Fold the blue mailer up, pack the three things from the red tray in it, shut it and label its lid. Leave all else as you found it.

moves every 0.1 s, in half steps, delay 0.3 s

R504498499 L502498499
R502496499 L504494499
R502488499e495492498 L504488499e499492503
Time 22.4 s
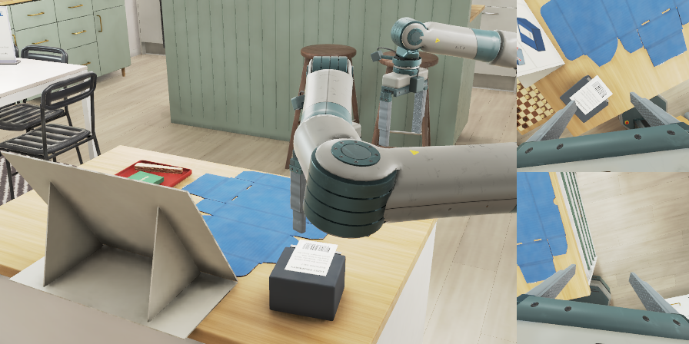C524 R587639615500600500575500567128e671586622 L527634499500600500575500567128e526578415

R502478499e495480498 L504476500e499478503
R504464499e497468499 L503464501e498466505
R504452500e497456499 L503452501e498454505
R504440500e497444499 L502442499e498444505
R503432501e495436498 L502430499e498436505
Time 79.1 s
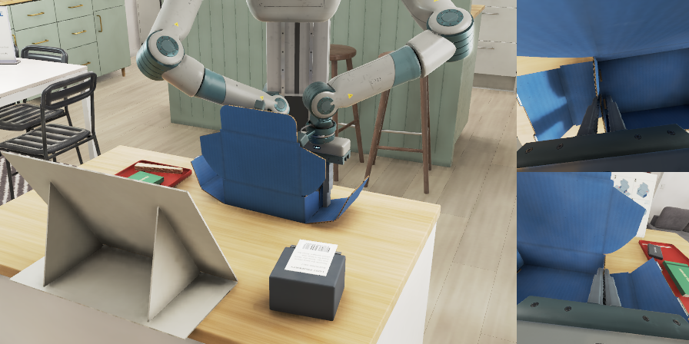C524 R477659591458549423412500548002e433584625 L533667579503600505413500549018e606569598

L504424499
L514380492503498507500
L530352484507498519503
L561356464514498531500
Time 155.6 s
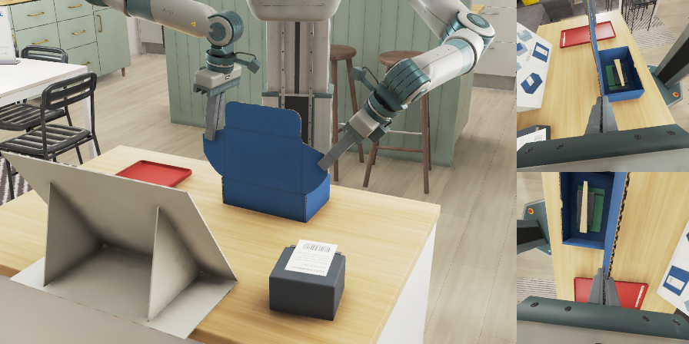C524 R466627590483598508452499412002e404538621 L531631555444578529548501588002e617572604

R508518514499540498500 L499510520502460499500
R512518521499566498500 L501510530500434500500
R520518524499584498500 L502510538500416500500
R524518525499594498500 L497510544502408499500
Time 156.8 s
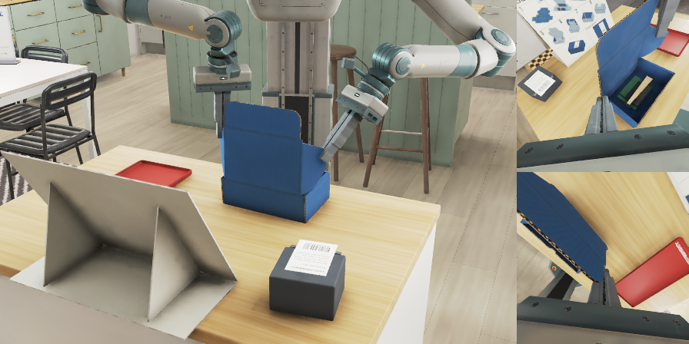C524 R474627594497599516400498492002e402544623 L530631566445577468452502588002e638593633

R535528519466574507500 L484522536476430526500
R532536527456554513500 L494528534467448532500
R527542532447536518500 L502532533458466535500
R524546534445522523500 L510536532452480536500e505546676
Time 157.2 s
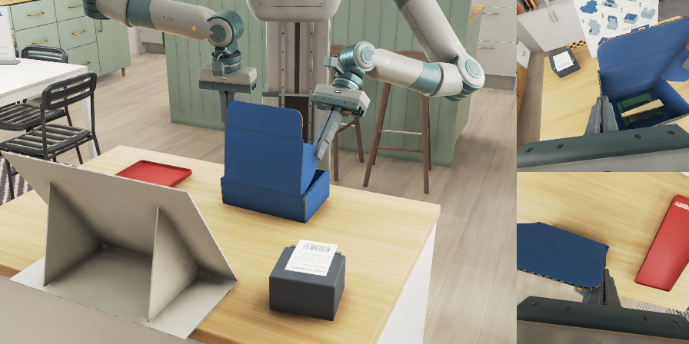C524 R480629595501600506409499541002e402547624 L526633571462570439416501554002e624613650

R521550533443512526500 L515538528446490533500
R516550530447506524500 L514536527447496529500
R513546527452504525500e583570483 L512532521450498526500
R509538524460502519500e575560489 L509530522459498522500
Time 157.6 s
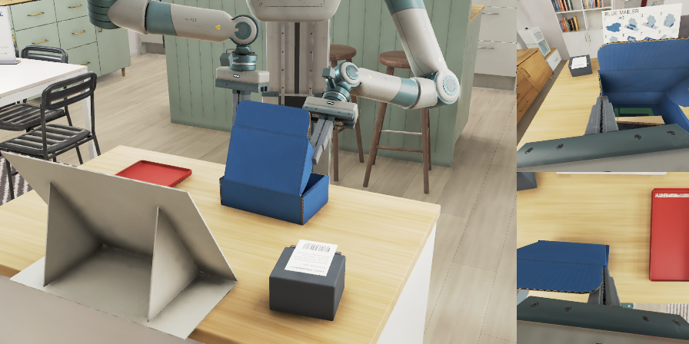C524 R484634599490597478418504557002e410555621 L526638576464546419408493537002e623622677

R505526518475502514500 L505524519475500514500
R502516510488502507500 L504518516
hold
hold
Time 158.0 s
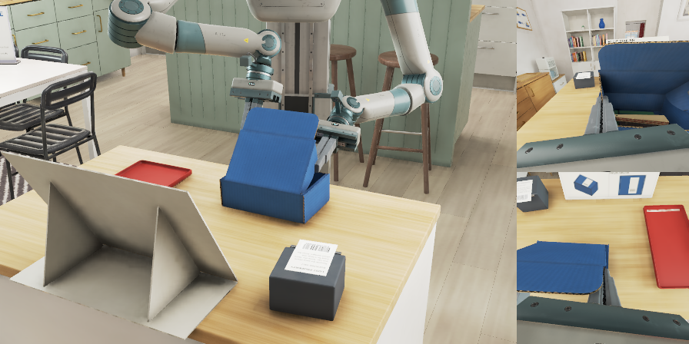C524 R486640603479587455418509556002e419563619 L528643578460519410408491539002e616626697

hold
hold
R497502503500502500514 L499498503
hold
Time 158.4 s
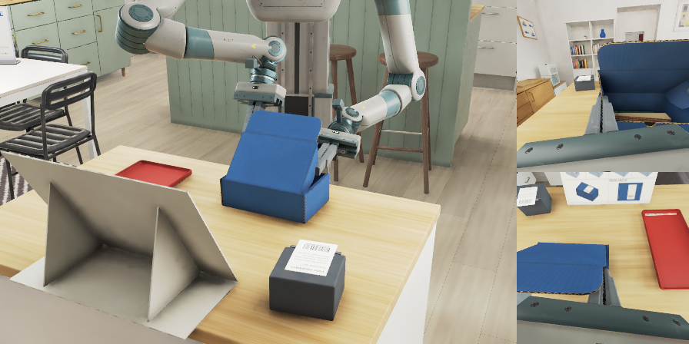C524 R487642604476584451418510556002e423565619 L528645579460513409408491539002e609628706

hold
hold
R503490507501500502500
R515466528507492508500
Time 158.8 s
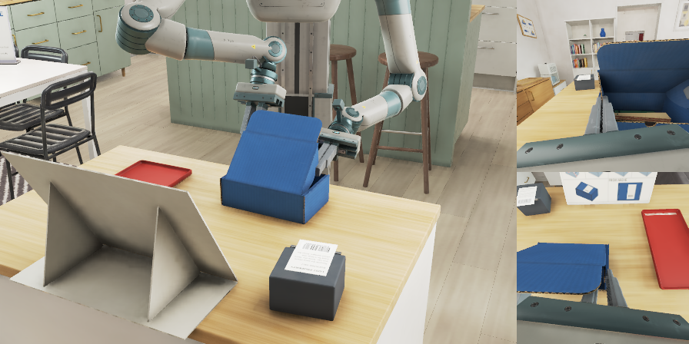C524 R487642604476584451418509556016e423566619 L528645580460515410408490539002e611627704

R520444546511486511500
R511444556511486511500e524476480
R488458552515488505500e486470492
R452474542535484495500e410444517
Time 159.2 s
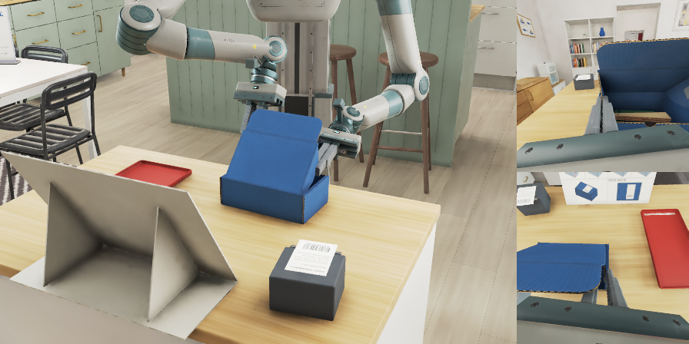C524 R488640606475584452417507555016e425565618 L528645580459515410409490539002e611627704

R429476527554476486500e349414542
R424460508570468476500e322384561
R441442490572458470500e340372563
R472428470566442471500e392370543
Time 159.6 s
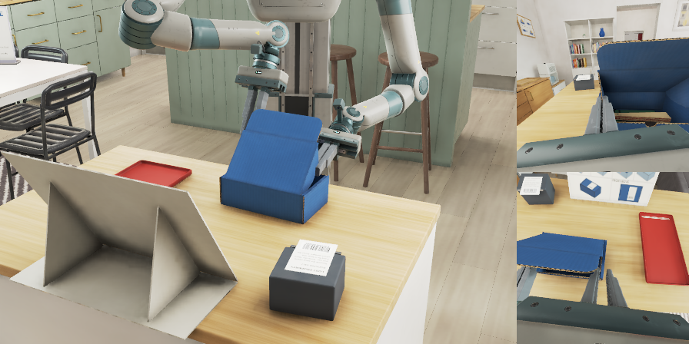C524 R487634613476587457413500549016e423561617 L528645580459514410409490540002e611627705

R503422456554424473500
R533428447544408475500
R553440441537398473527
R569458439531394469500
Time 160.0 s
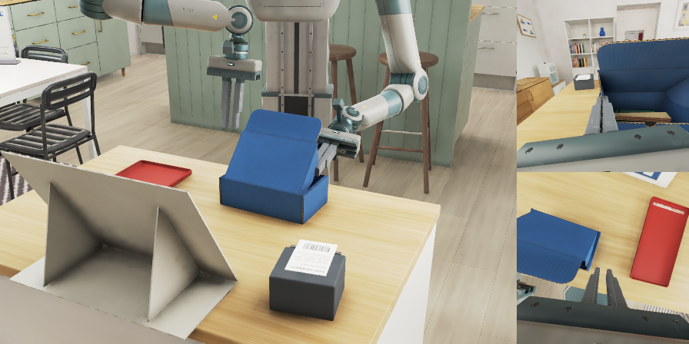C524 R476627613492599489404496529016e399543625 L528645580460515410409490539002e611627704

R575474439526392462540
R580490442522394457527
R581504443519396454536
R577516449514406454500
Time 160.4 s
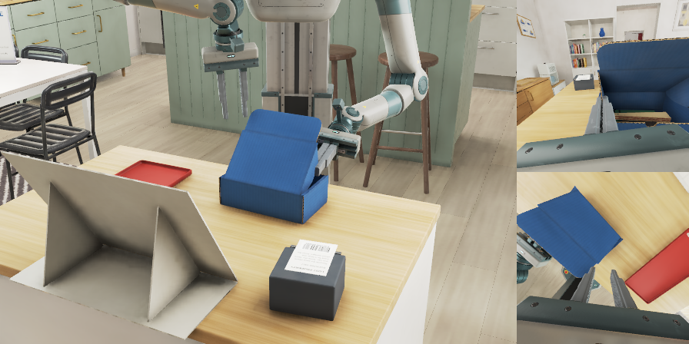C524 R484617602507599514405511472057e402534621 L528645580460515410409490539002e611627704

R573526455511420455504
R559530465507446467500
R546530474502470482500e559532480
R528520485
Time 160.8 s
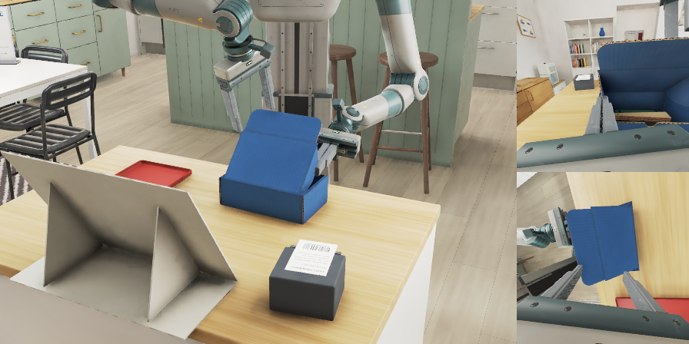C524 R496618593518593533438536430101e415542615 L528645580460515410409490539002e611627705

R516510492
hold
hold
hold
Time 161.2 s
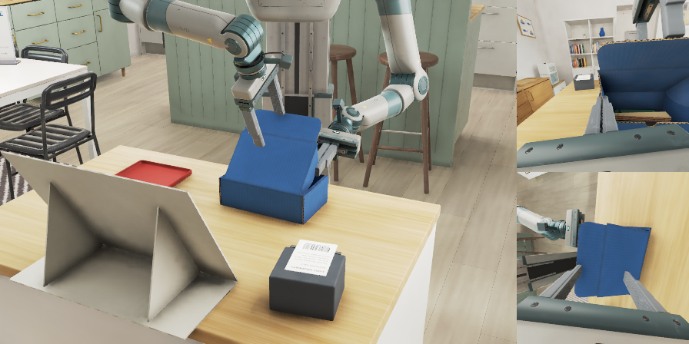C524 R503622589521590539456544422101e421546613 L528645580460515410409490539002e611627705

R499498503500500500500
R499500503
R501508504498498501500
R505520507498498501503
R507528512
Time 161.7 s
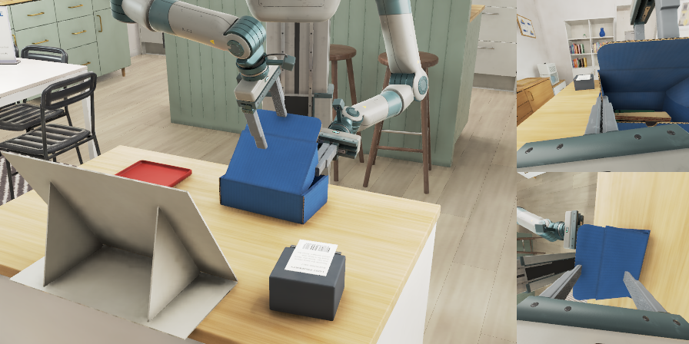C524 R504622589521590538456544421101e422546613 L528645580460515410409490539002e611627705

R509530518496500501500
R510530520494500502500
R509532518491500505494
R506532515486500508500
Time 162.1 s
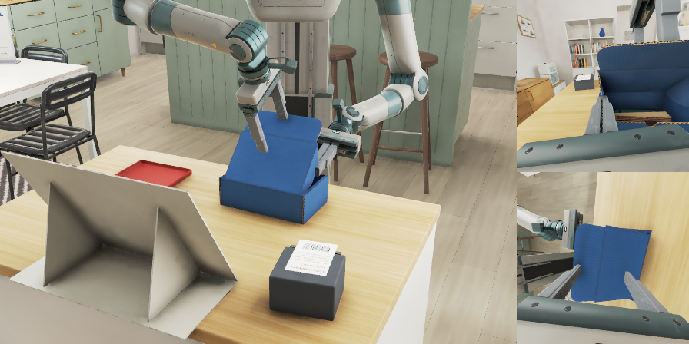C524 R505626590521590538457543421104e423548613 L528645579460514410409490539002e611627705

R504534511481500512493
R500532506475500514500
R499528503470500516493e506482493
R497524497466500517500
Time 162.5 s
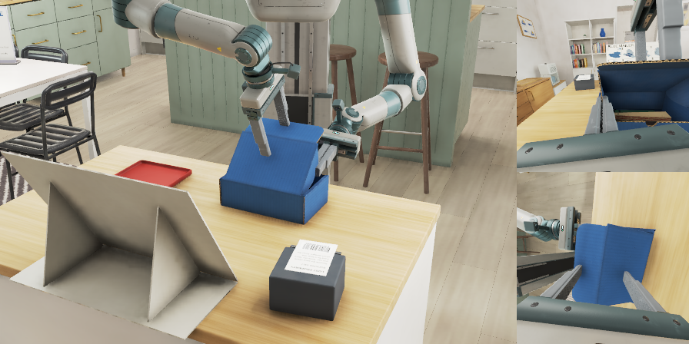C524 R506630592518593533456537418093e423550613 L528646579460514409408491539002e610627705

R496522495465500520492
R493520494467500519500
R493514494473500514494
R498506501495500504500
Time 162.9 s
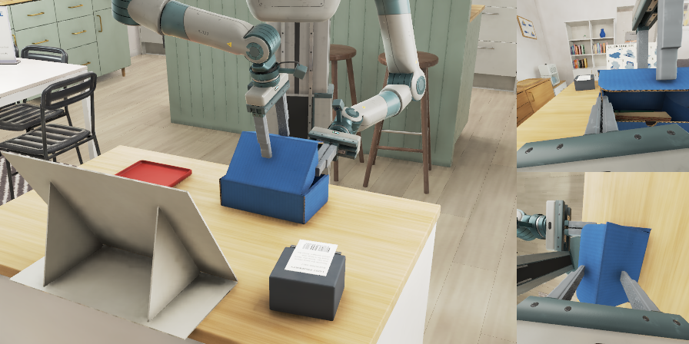C524 R506634592511597520454523414079e423548613 L528645579460514409408491539002e609627706

R501496508516500492509 L499496503499502503514
R505486513537500479500
R505480513544500475516 L501496508
R504482509537500479500 L513492534e511494530
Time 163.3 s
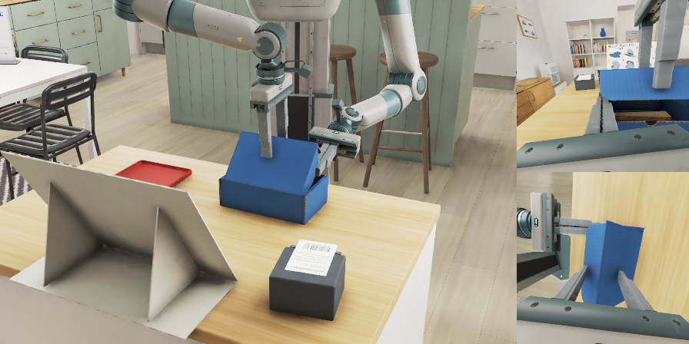C524 R505635591506599511453513413075e424546612 L528645579460514409408491539002e610627705

L527488558e523486555
R502494506509500495500 L540488560502502499500
R502496506 L544488541503504497500
L540488515508514488500e613462442
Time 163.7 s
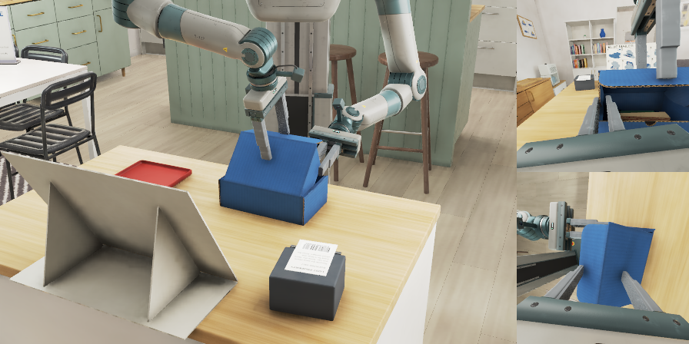C524 R506633592516594530455534417091e423549613 L529645581460514409408490539016e610627706

L532494499516524479500e645446385
L526496490522532472500e661426344
L524498491525536469500e650412332
L525498493526536467500e632402334
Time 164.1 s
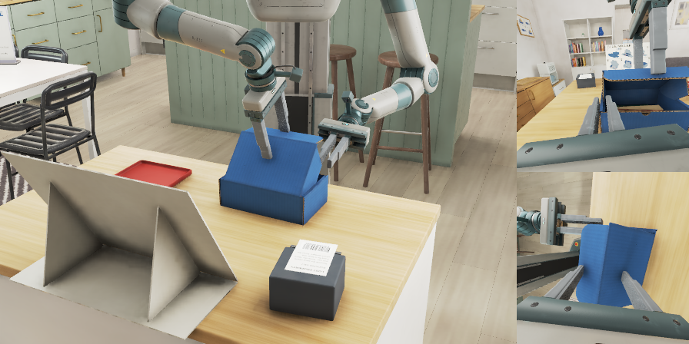C524 R506632593517593532456536418091e423550613 L535643588457517411410492542016e620623710

L522498491525540465500e613392335
L520496486526544462500e593382328
L519496478527548460500e574372324
L520494473527552458500e554370327
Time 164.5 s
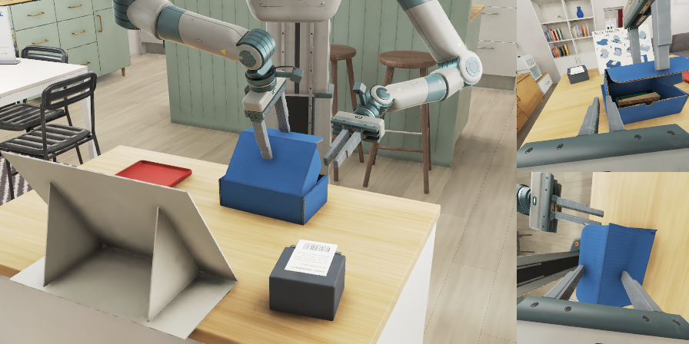C524 R506632592517593532456536418091e423550613 L539642585446535423418499557016e643612687

L519492471526554456503e533378340
L512492470523556455500e506398352
L502490467523560455500e478424365
L495490465522562455516e453454377
